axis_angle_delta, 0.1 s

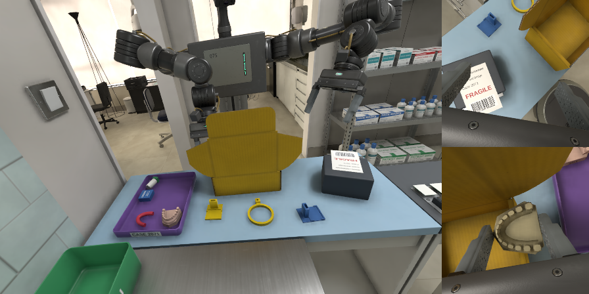R 593 -87 119, 50 0 -87, 0 -100 0, 60. L 577 275 225, 31 -44 -84, -82 -58 0, 110. Base. Camera 1136 12 464, -87 -10 -49, -3 99 -14

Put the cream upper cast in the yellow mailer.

right position: 0.7 5.0 -1.0; rotation: 0.67 -0.61 0.43 0.2; gripper: 5.6
left position: 0.0 0.0 0.0
base: 0.0 0.0 0.0
